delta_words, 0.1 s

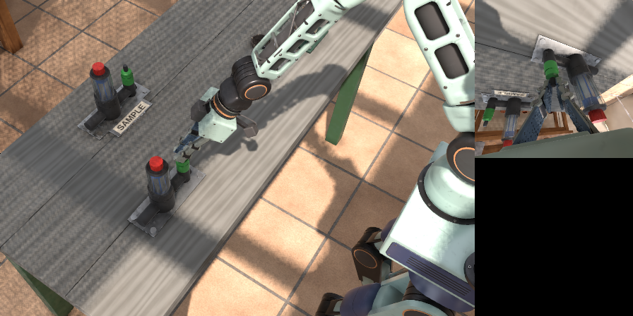R -92 965 685, -52 85 -3, 7 1 -100, 11. Base. Camera 1882, 3 82 57, 100 -4 0

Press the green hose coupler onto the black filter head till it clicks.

R right 1 down 2 near 1 tipright 2 close 11 B500500500
